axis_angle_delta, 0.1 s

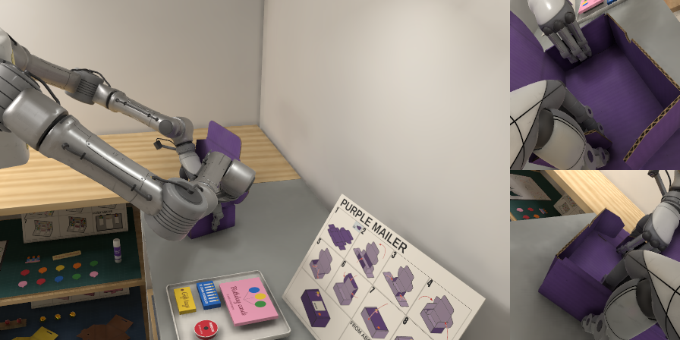R 593 -100 26, 0 2 -100, -6 100 2, 3, tips 17 40 133, 22 60 135, 6 60 135, -12 59 131. L 612 110 16, -8 7 -99, -16 98 9, 0, tips 16 -37 134, 24 -52 133, 6 -55 132, -11 -58 130. Base. Camera 5 -1250 817, 49 76 -43, 85 -52 3

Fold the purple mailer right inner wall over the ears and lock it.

right position: 0.1 0.0 -0.2; rotation: -0.08 -0.13 -0.99 0.3; gripper: 0.0; thumb: 0.4 3.4 -1.7; index: -0.1 -2.2 -1.1; middle: -0.1 -1.1 -0.5; ring: 0.0 -0.5 -0.2
left position: -0.2 0.2 0.0; rotation: -0.25 -0.91 -0.32 3.1; gripper: 1.2; thumb: -0.1 0.6 0.0; index: 0.1 -1.1 0.1; middle: 0.0 -0.9 0.1; ring: 0.0 -0.7 0.1
base: 0.0 0.0 0.0
